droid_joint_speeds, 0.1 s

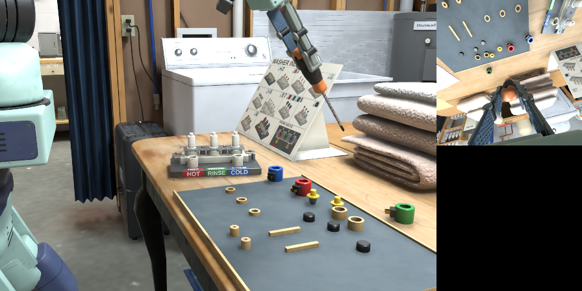R joints 61 21 68 121 132 -23 38, 566 -8 1065, 55 3 -83, -4 100 2, 32. Torso joints 374. Camera 160 -765 1112, 28 93 -25, 96 -29 0

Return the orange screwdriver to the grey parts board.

[0.16, -0.31, -0.69, 0.45, -0.52, 1.23, 0.16, 1.00, 0.000]
